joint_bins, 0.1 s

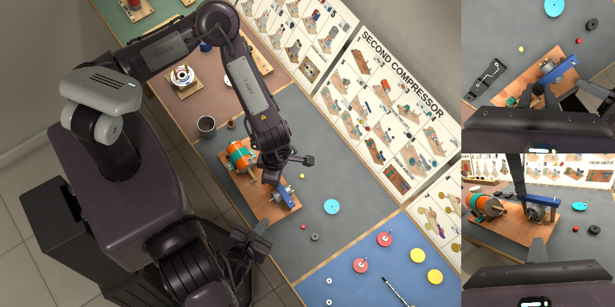R joints 5 57 -92 115 48 -14 -150, 300 -101 32, 74 43 -51, 50 -86 0, 0. L joints 105 -2 -132 100 -46 8 -34, 384 -15 96, 0 0 -100, -70 -72 0, 24. Torso joints 832. Base. Camera 99 -461 1516, 14 37 -92, 87 -49 -7

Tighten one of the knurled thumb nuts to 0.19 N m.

128 128 128 128 128 128 128 0 129 127 127 128 130 129 87 0 128 128 128 128
